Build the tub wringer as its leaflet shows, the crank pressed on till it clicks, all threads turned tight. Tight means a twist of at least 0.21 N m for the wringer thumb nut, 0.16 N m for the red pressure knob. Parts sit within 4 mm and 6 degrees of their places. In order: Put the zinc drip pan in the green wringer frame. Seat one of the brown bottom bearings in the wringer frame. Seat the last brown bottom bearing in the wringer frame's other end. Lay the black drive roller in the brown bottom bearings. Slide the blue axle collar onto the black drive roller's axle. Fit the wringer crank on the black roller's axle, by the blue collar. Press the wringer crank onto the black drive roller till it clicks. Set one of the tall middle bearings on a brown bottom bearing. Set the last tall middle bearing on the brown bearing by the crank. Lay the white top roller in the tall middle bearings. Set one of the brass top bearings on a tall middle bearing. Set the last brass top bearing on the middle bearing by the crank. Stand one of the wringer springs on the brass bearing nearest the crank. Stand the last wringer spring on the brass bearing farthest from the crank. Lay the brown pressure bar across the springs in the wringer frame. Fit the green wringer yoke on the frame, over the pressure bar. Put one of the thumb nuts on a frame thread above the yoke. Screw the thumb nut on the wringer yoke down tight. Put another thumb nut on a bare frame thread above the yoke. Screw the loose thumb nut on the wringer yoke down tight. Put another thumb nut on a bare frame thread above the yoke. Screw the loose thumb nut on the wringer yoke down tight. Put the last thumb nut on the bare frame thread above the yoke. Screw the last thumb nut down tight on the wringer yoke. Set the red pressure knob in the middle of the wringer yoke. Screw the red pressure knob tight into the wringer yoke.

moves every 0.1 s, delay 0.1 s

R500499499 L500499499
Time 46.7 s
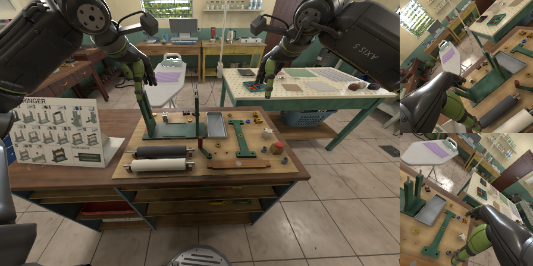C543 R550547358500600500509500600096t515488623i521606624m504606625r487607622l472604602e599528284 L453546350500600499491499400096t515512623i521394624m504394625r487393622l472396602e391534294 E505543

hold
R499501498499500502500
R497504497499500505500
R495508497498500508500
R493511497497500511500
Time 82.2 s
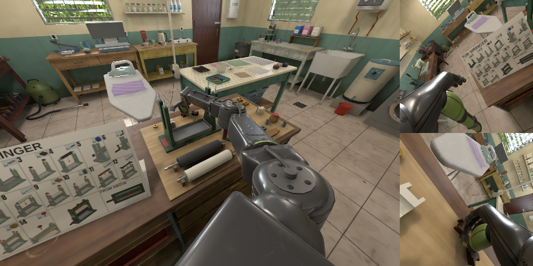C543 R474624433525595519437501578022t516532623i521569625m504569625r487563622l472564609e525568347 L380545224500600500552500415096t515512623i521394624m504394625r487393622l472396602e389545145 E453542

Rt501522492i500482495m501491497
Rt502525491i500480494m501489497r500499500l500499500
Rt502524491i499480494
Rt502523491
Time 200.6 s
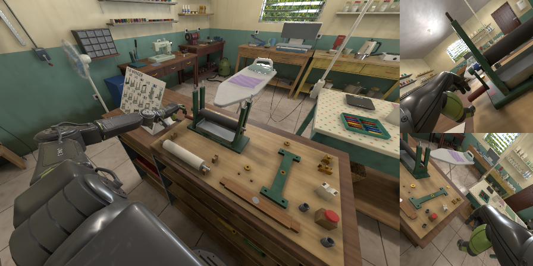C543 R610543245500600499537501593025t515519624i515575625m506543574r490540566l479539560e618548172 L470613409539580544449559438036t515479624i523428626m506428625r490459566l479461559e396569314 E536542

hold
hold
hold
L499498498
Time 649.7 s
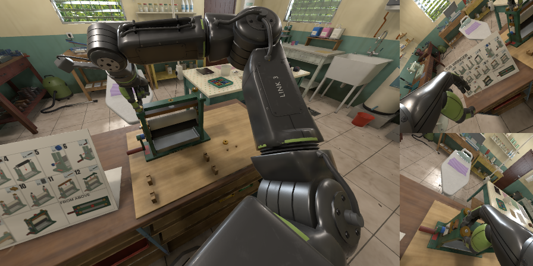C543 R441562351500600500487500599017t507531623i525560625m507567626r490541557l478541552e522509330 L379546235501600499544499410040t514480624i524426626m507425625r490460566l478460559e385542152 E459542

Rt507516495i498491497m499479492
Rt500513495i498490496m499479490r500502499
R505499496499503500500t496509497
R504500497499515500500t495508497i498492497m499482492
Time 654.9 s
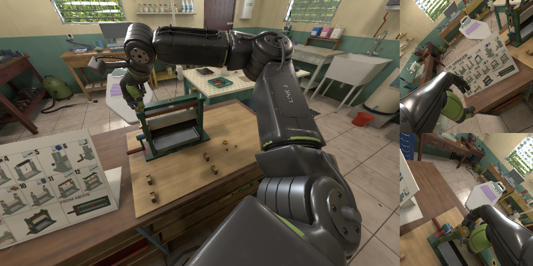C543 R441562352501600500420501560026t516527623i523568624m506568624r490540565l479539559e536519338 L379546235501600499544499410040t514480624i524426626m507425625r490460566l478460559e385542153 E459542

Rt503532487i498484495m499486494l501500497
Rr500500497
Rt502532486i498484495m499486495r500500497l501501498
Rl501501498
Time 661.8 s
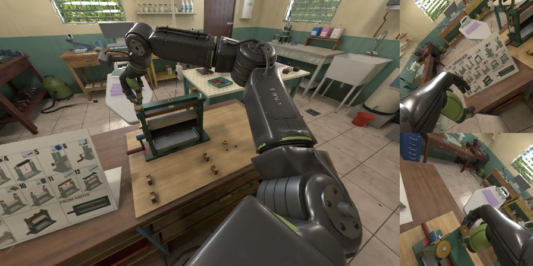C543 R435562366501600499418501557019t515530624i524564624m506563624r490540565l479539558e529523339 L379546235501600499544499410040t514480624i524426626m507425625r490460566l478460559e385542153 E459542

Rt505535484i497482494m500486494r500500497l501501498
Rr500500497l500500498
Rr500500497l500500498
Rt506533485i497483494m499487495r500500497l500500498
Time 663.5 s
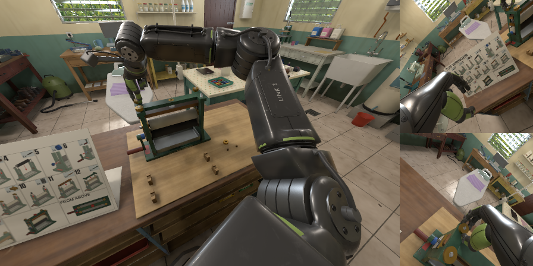C543 R437562365500600500444501583015t512535623i526568626m505563624r490543556l478542551e529517336 L380546235501600499544499410040t514480624i524426626m507425625r490460566l478460559e386542152 E459542

R497498501t504511497i497490498m500494498
R497498500t500501499i500501500m499501500
R498499500500501500500t500500499i500504500m499504500
R499499500t500498499i500506500m499505500
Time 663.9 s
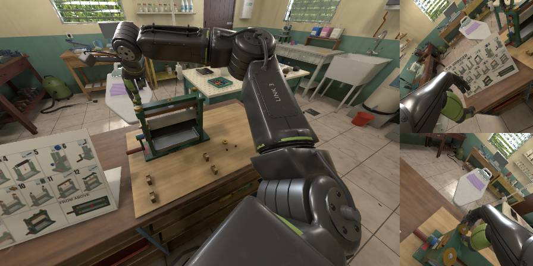C543 R436562366501600499444501583017t512532624i526567626m506562624r490543556l478542551e525517336 L379546235501600499544499410040t514480624i524426626m507425625r490460566l478460559e385542152 E459542

Rt502494500i500506500m500508501r500499502l500499501
Rt504493501i499502500m501506501r501497503l500500503
Rt505493501i498499500m501503501r500498506l500499503
Rt502496501r500499504l501498506
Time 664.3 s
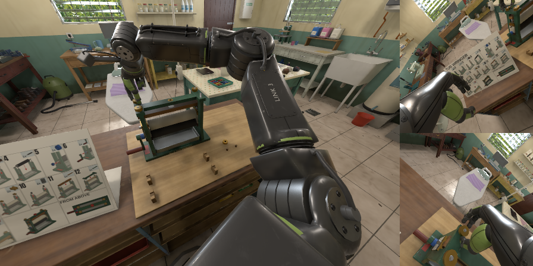C543 R435562366501600499445501583031t513526623i526573626m505570625r490541558l478541552e525517336 L379546235501600499544499410040t514480624i524426626m507425625r490460566l478460559e385542153 E459542

Rt500499501r500500503
Ri499499500r500500502l500500503
Rt500501500r500500502l500500502
Rr500500502
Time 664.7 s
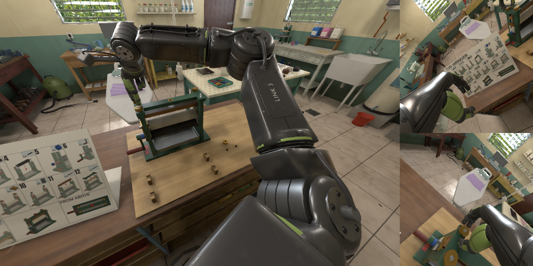C543 R435562366501600499445501583033t515523625i524571626m506571625r490540563l478540558e525517336 L379546235501600499544499410040t514480624i524426626m507425625r490460566l478460559e385542153 E459542

Rr500500502
R502494500t500496500i500503500m500504500r500500502
R502486500
R501480500m500503500r500500501
R501479500
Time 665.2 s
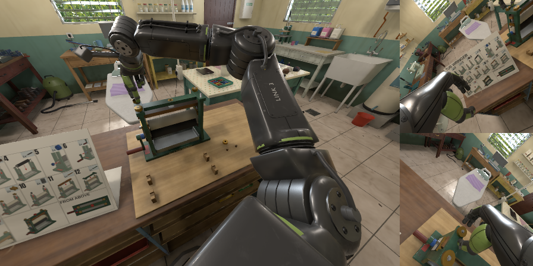C543 R435558366501600499445501584039t515520625i524573626m506574625r490540566l478539559e525516336 L379546235501600499544499410040t514480624i524426626m507425625r490460566l478460559e385542153 E459542

R501483499
hold
R502498500
hold
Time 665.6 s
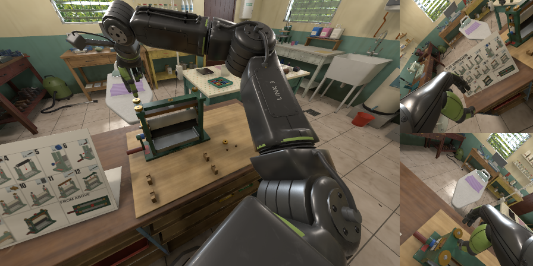C543 R435553366501600499445501583040t515519625i524574626m506575625r490540566l478539559e524515335 L379546235501600499544499410040t514480624i524426626m507425625r490460566l478460559e385542153 E459542

hold
R502499500 B499497500
B497489500
B494477501
B491465501
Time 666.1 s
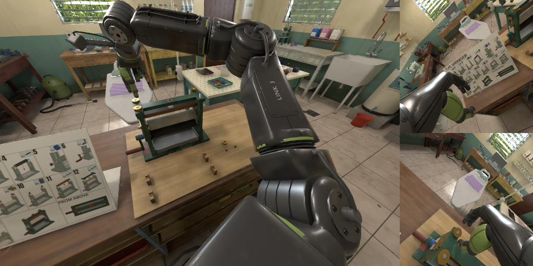C542 R436553366502600499445501583040t515519625i524574626m506575625r490540566l478539559e525515335 L380547236502600499544499410040t514480624i524426626m507425625r490460566l478460559e385542153 E459542

B488454501
B486446501
B485442501
B485440501
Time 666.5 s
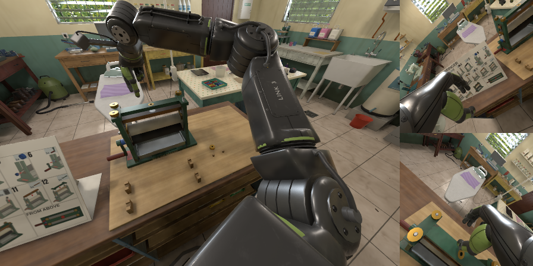C543 R436553367501600499445501584040t515519625i524574626m506575625r490540566l478539559e523515334 L380546236501600499543499410040t514480624i524426626m507425625r490460566l478460559e382541152 E459542

B485440502
B485443502
B487449501
B489456501
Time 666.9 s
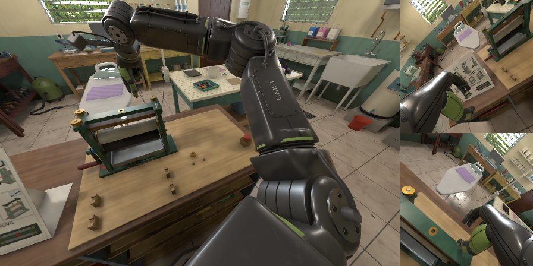C543 R435553366501600499445501583040t515519625i524574626m506575625r490540566l478539559e521515333 L379546235501600499544499410040t514480624i524426626m507425625r490460566l478460559e382542151 E459542

B491466501
B494478501
hold
hold
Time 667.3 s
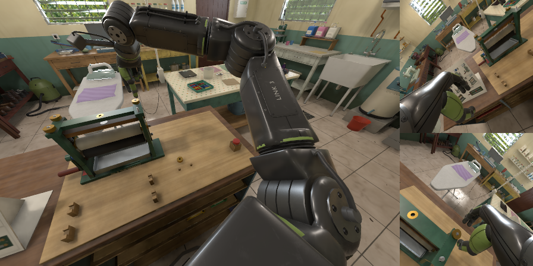C543 R434553366501600499445501583040t515519625i524574626m506575625r490540566l478539559e521515333 L379545235500600499544499410040t514480624i524426626m507425625r490460566l478460559e382542151 E459542

hold
hold
hold
hold
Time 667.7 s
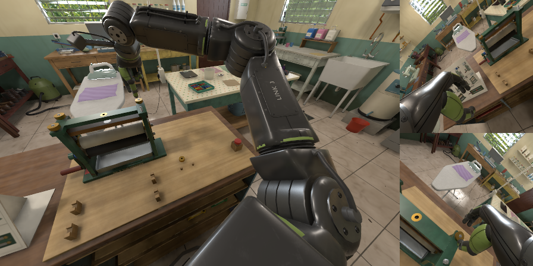C542 R435553366502600499445501583040t515519625i524574626m506575625r490540566l478539559e525515335 L379546235501600499544499410040t514480624i524426626m507425625r490460566l478460559e386542153 E459542

hold
hold
hold
hold
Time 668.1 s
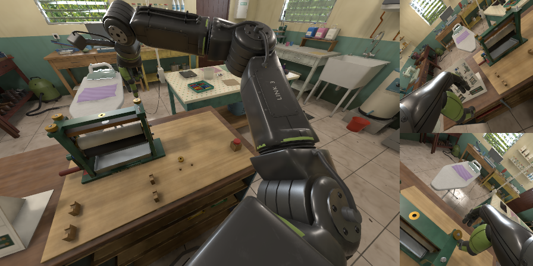C543 R435553366501600499445501584040t515519625i524574626m506575625r490540566l478539559e524515335 L379546235501600499544499410040t514480624i524426626m507425625r490460566l478460559e384542153 E459542

E501500
E516500
E543500
E571500
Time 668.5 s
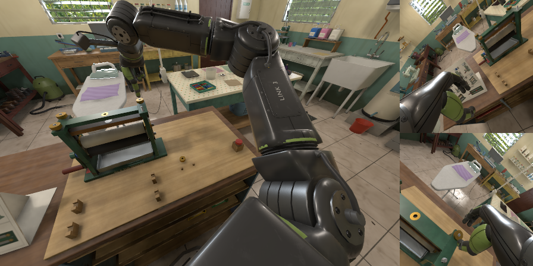C543 R440553368501600499448501585040t515519625i524574626m506575625r490540566l478539559e528515334 L380546239501600499541499409040t514480624i524426626m507425625r490460566l478460559e383542156 E461542

E582500
E571500
hold
hold
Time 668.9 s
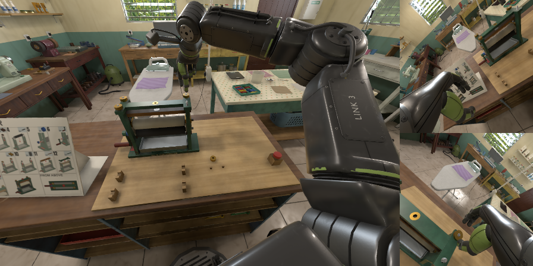C543 R486553378501600499477501597040t515519625i524574626m506575625r490540566l478539559e559515319 L389546274501600499510499401040t514480624i524426626m507425625r490460566l478460559e366542195 E479542

hold
hold
hold
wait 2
R509498489
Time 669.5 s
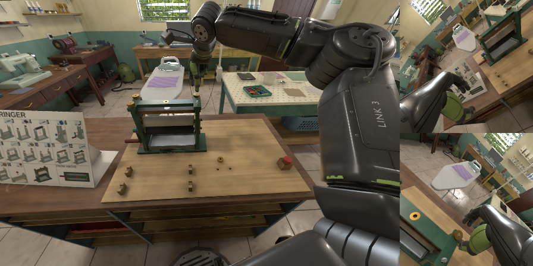C543 R493553379501600499481501598040t515519625i524574626m506575625r490540566l478539559e563515316 L391546279501600499506499400040t514480624i524426626m507425625r490460566l478460559e365542200 E482542

R518499478500499500500
R528501467500497500500
R533506460500495501500e545505484
R532518461500491501500e547512483
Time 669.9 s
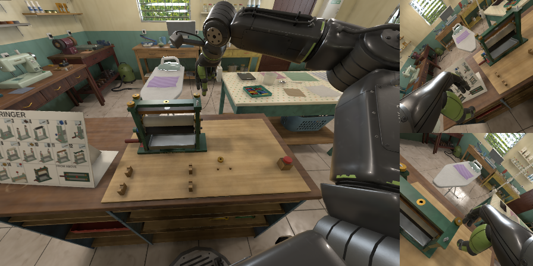C543 R501554368501600499478501598040t515519625i524574626m506575625r490540566l478539559e573515313 L391546279501600499506499400040t514480624i524426626m507425625r490460566l478460559e365542200 E482542

R528531466500486500500
R521543474499482499500
R516549480499479500500
R514552483499478500500
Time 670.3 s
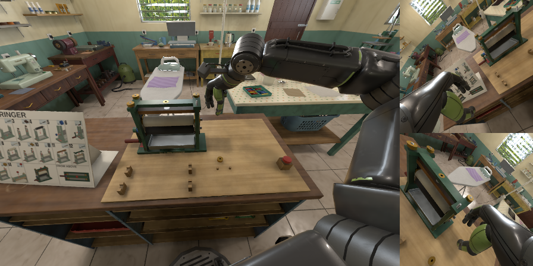C543 R511569355501600500457501590040t515519625i524574626m506575625r490540566l478539559e591523307 L391546279501600499506499400040t514480624i524426626m507425625r490460566l478460559e365542201 E482542

R513551484500478500500e524528489
R513551483500478500500
R513551483500479500500
R513552484500479500500
